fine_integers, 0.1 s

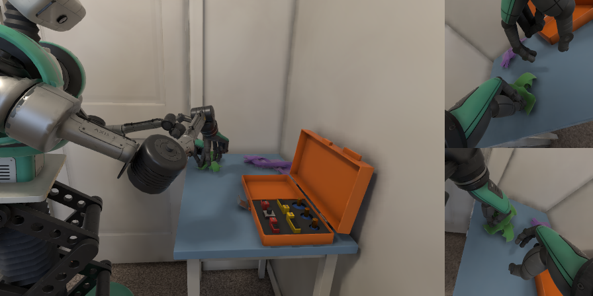R 554 102 836, 0 -1 -100, 74 67 -1, 45, tips 15 17 124, 24 77 125, 7 77 125, -10 41 66, -22 39 60. L 539 222 776, 9 -3 -100, -98 17 -9, 0, tips 16 -47 124, 25 -48 125, 6 -46 125, -10 -43 56, -22 -41 51. Base. Camera 242 -723 1175, 37 87 -31, 92 -38 3
55418,10242,83577,12778,28679,-122,4453,1479,1714,12437,2407,7660,12497,657,7674,12523,-973,4070,6550,-2152,3891,5986,53919,22237,77635,-19911,23617,-1225,0,1559,-4681,12441,2459,-4841,12515,629,-4623,12518,-991,-4329,5576,-2158,-4148,5127,0,0,0

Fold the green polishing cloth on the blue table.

55418,10242,83576,12778,28679,-123,4469,1487,1695,12437,2404,7665,12495,654,7679,12519,-977,4101,6529,-2131,3894,5997,53932,22179,78005,-19909,23617,-1229,0,1943,-8095,10608,1774,-3127,11668,357,-3027,11491,-1031,-4291,5558,-2081,-4077,5127,2,3,0
